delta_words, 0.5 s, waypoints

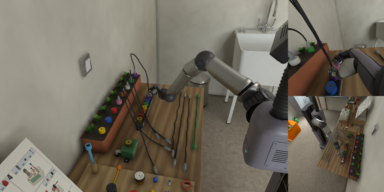R -2 729 1134, -81 46 35, 38 -3 92, 23, tips 12 21 104, 20 56 105, 5 57 105, -8 34 55. Base. Camera 808, -3 56 83, 100 5 0

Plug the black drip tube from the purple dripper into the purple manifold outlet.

R left 4 up 12 near 2 tipnear 15 cw 18 tipright 20 close 1t500501500i500500500m501500500r500500500 B500500500
